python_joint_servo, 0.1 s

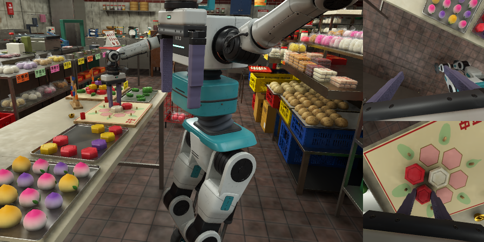R joints 105 106 -121 108 -99 75 -113, 277 -540 34, 0 0 -100, 88 47 1, 45. L joints 9 117 8 113 122 -95 25, 325 407 323, 0 0 -100, 0 -100 0, 128. Torso joints 377. Base. Camera 562 933 467, -40 -85 -34, -91 41 2
right.servo_j([1.827, 1.847, -2.118, 1.888, -1.733, 1.304, -1.979])
right.gripper.move(0.045)
left.servo_j([0.159, 2.046, 0.145, 1.978, 2.127, -1.651, 0.429])
left.gripper.move(0.128)
torso.move(0.377)
base.move(0.000, 0.000, 0.000)

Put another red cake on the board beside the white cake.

right.gripper.move(0.062)
